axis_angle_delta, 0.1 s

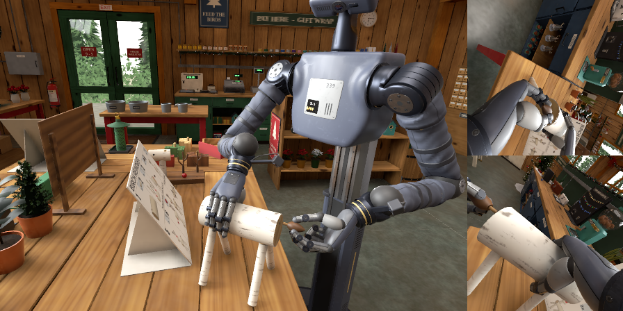R 486 48 159, 14 8 -99, 82 56 16, 70, tips 18 2 125, 19 92 126, 4 81 126, -12 85 121, -28 97 106. L 397 191 200, 72 -68 13, -42 -27 87, 14, tips 15 -31 124, 23 -59 125, 5 -61 125, -10 -43 55, -22 -42 51. Base. Camera 832 552 562, -54 -77 -33, -83 56 2

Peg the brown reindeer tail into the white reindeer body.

right position: 0.0 0.0 0.1; rotation: 0.59 0.80 0.07 0.5; gripper: 5.4; thumb: -0.4 4.2 -0.3; index: 0.1 -1.8 0.1; middle: 0.1 -1.1 -0.3; ring: 0.0 0.1 0.0; little: 0.1 -0.5 0.2
left position: 0.0 0.0 0.0; gripper: 0.0; thumb: 0.2 -2.5 -0.9; index: -0.2 1.5 -0.6; middle: 0.0 0.9 -0.3; ring: 0.0 0.0 0.0; little: 0.0 0.0 0.0
base: 0.0 0.0 0.0
